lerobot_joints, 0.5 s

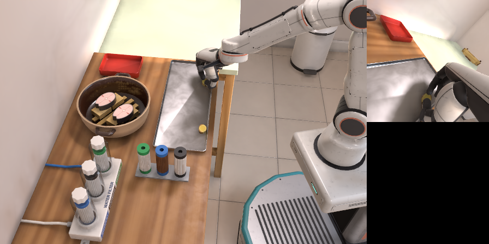R joints 39 8 125 -68 31 80, 434 -398 10, 1 -4 -100, 22 -98 4, 2, tips 24 49 155, 26 84 156, 9 62 105, -14 57 94, -30 55 84. Torso joints 443. Base. Camera 748 704 1048, -14 -65 -74, -98 19 1
{"j1.pos": 39.2, "j2.pos": 8.2, "j3.pos": 124.9, "j4.pos": -67.9, "j5.pos": 31.3, "j6.pos": 80.4, "grip.pos": 2, "thumb_x.pos": 24.3, "thumb_y.pos": 49.5, "thumb_z.pos": 154.6, "index_x.pos": 25.6, "index_y.pos": 83.9, "index_z.pos": 156.2, "middle_x.pos": 8.8, "middle_y.pos": 62.0, "middle_z.pos": 105.2, "ring_x.pos": -13.9, "ring_y.pos": 57.0, "ring_z.pos": 94.1, "little_x.pos": -29.7, "little_y.pos": 55.4, "little_z.pos": 84.4, "t1.pos": 443.0, "forward.pos": 0.0, "left.pos": 0.0, "turn_left.pos": 0.0}

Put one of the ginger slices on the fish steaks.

{"j1.pos": 37.7, "j2.pos": 12.6, "j3.pos": 119.3, "j4.pos": -66.5, "j5.pos": 33.1, "j6.pos": 78.9, "grip.pos": 2, "thumb_x.pos": 24.3, "thumb_y.pos": 49.6, "thumb_z.pos": 154.6, "index_x.pos": 25.4, "index_y.pos": 83.6, "index_z.pos": 156.0, "middle_x.pos": 8.4, "middle_y.pos": 61.8, "middle_z.pos": 105.8, "ring_x.pos": -14.0, "ring_y.pos": 56.4, "ring_z.pos": 93.6, "little_x.pos": -29.3, "little_y.pos": 55.4, "little_z.pos": 84.3, "t1.pos": 442.9, "forward.pos": -0.1, "left.pos": -0.1, "turn_left.pos": 0.0}
